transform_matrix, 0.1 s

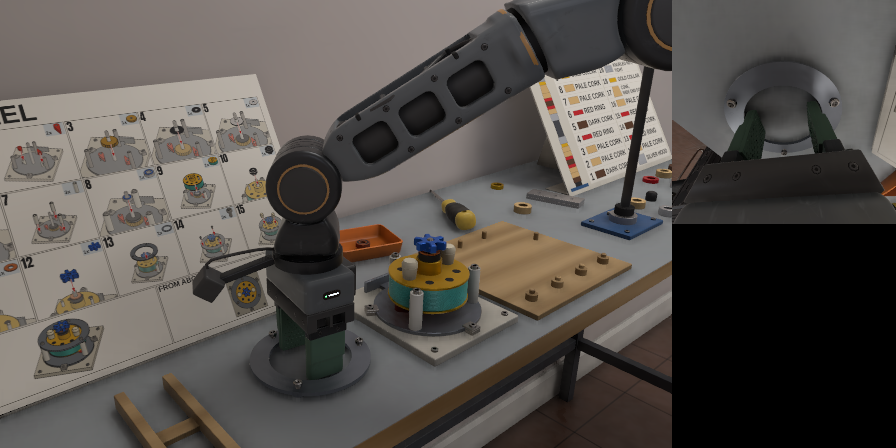R 478 428 764, 0 1 -100, 97 -23 0, 54. Base. Camera 57 778 1119, 68 -63 -36, -68 -73 -1
matrix: 0.226 0.974 0.001 0.478 0.974 -0.226 0.007 0.428 0.007 -0.001 -1.000 0.764; gripper: 0.054
base: 0.000 0.000 0.000

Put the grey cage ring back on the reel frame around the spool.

gripper: 0.065
